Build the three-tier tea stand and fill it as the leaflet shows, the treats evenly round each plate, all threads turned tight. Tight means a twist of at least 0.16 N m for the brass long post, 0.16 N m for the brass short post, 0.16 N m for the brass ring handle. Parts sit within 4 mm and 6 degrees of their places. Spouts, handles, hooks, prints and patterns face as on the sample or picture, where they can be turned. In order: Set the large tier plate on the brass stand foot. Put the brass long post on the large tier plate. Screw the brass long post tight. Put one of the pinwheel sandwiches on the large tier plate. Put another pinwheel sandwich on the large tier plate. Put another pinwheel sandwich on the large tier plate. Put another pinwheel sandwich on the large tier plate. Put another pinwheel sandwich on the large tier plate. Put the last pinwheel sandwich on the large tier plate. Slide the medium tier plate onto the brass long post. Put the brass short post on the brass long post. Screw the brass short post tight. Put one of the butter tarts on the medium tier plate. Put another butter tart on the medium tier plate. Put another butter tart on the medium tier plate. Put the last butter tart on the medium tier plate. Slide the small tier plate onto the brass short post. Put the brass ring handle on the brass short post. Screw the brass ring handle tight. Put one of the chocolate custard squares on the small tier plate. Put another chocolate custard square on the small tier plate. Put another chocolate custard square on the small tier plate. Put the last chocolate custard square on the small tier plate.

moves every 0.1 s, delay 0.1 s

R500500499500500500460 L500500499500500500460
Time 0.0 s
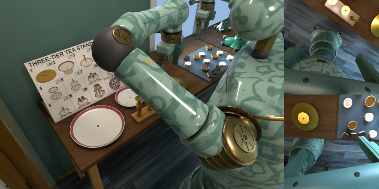C542 R579617494500600501556500583110e648585483 L527611404500600500556500583110e487553343

R495502496501495500460 L494504497501499500460
R486507492502487499460 L485511493502498499460
R475513486503479499460 L474519488503497498460
R465517481503472499460 L466526483504496497460
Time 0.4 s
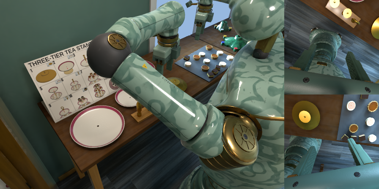C542 R575619492500600503544498590053e646583484 L522614403501600502555498584049e485555341

R461519478504468499478 L461529481505495497481
R460520477504466500500 L460530481505495497500
R460520477504466501500e461496507 L461530481505495497500
R460520477505466501500e461502507 L461530482505495497500
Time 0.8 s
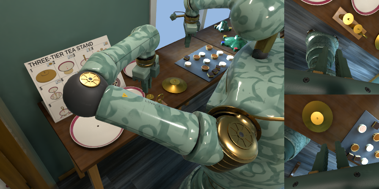C542 R558628483500600508498492600017e632577487 L505627395505599510548489587016e474568326

R459520477505466502500e462503505 L460530482506495498500
R459520477504466503500e461503502 L460530481506495498500
R459520477503466503500e462507502 L460530481505495498500
R458520477503466504500 L460529482505495498500
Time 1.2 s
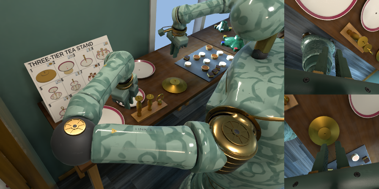C542 R538638472491599513445484582017e611579490 L485641387509598520540478589016e469586304

R458520477503466504500 L460529482505495498500
R458519476503466505500 L460529482506495498500
R458520476503466505500 L460530481506495499500
R459520476502466505500 L460530482506495499500
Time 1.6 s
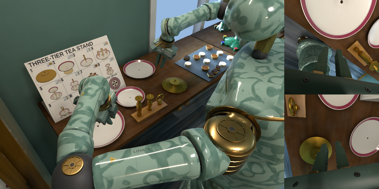C542 R522646463481598511416478550017e599584489 L469653381511596527533471590016e470594295

R459520475501466505500 L460529482506495499500
R459520475501467506500 L460529482505495499500
R459520475500467506500 L462528483505495499500
R459520475499466506500 L465527486505495499500
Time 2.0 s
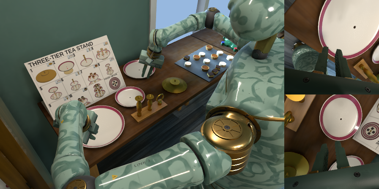C542 R504655453472596501404472504017e585593486 L452666373511593536526463589016e473602287

R459520474499466506500 L475526492504497499500
R460519474499466506500 L488524501502498500500
R461519474498467505500 L498516505501499500500
R462520474497467505500 L501506503
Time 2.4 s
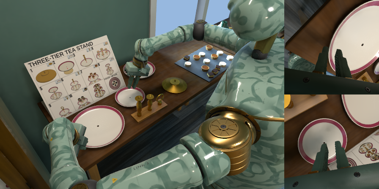C542 R486663442469594484416465458017e573605479 L443677371511591540522458588016e473608288

R463520475497468505500
R466519477497471504500
R475519481498479503500
R485520486499489502500
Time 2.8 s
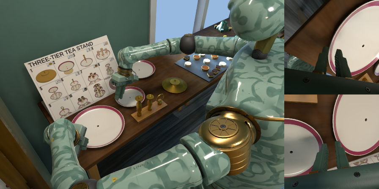C542 R471672431476591467444459428017e558615464 L443677371511591541522458588016e473609289

R493515493
R498506498
hold
hold
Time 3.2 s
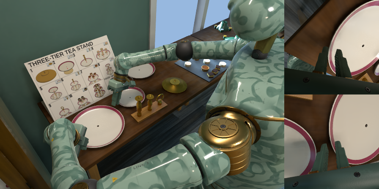C542 R468677428476591465449458425017e553618456 L443677372511591541522458588016e473609289

hold
hold
L501499500
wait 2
L501500500
R498504496 L501506503
R496508492 L501512507
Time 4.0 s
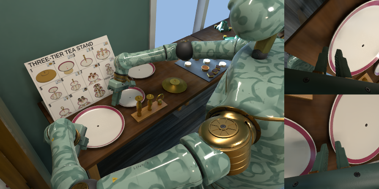C542 R468677429476591465449458425017e553618456 L443678372511591541522458588016e473609289

R496511492 L501515508
R497511494 L501513506
R498510495 L501508504
R498508496 L501503502
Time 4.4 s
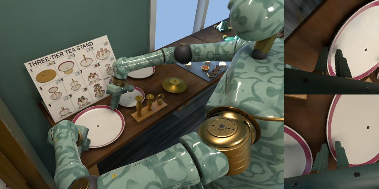C542 R466682426476591465449458425017e551620452 L443684375511591541522458588016e473612292

R499505498
R500502499
hold
hold
R500500500500500500484 L501500499500500500484
